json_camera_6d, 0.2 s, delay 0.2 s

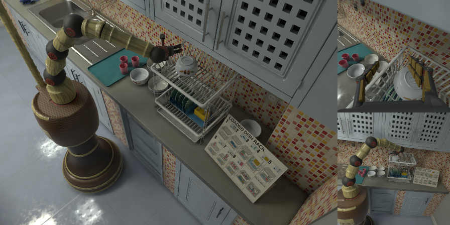R 16 -378 1497, 25 -34 91, 96 -4 -28, 92. Base. Camera 1424, 0 -61 -79
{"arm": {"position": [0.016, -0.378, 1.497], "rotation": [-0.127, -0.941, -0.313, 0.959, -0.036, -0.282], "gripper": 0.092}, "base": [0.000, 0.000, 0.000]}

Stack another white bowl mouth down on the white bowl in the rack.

{"arm": {"position": [-0.045, -0.414, 1.559], "rotation": [-0.288, -0.950, -0.121, 0.924, -0.242, -0.297], "gripper": 0.038}, "base": [0.000, 0.000, 0.000]}
